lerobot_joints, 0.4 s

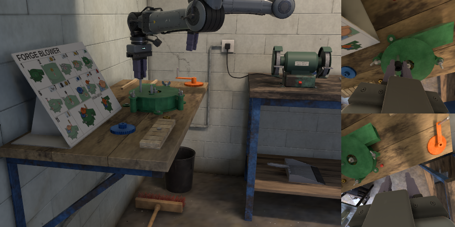R joints -31 15 -15 134 30 -94 -5, 261 -242 1071, 12 -1 -99, -8 -100 0, 40. L joints 6 -4 -34 84 7 -91 4, 407 9 981, 0 0 -100, -40 -92 0, 20. Torso joints 701. Base. Camera -130 1231 1217, 30 -91 -29, -95 -32 0
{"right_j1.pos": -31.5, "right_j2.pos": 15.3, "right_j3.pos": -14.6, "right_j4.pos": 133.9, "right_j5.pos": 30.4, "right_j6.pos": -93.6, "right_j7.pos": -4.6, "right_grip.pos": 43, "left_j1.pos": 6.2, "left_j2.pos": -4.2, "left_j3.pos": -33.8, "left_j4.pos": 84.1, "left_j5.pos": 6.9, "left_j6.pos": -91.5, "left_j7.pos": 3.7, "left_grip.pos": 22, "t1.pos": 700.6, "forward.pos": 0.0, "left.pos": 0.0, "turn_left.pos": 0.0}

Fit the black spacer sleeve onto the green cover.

{"right_j1.pos": -31.5, "right_j2.pos": 15.3, "right_j3.pos": -14.6, "right_j4.pos": 133.9, "right_j5.pos": 30.4, "right_j6.pos": -93.6, "right_j7.pos": -4.6, "right_grip.pos": 43, "left_j1.pos": 6.5, "left_j2.pos": -5.3, "left_j3.pos": -32.8, "left_j4.pos": 76.3, "left_j5.pos": 6.4, "left_j6.pos": -84.5, "left_j7.pos": 3.4, "left_grip.pos": 0, "t1.pos": 700.6, "forward.pos": 0.0, "left.pos": 0.0, "turn_left.pos": 0.0}
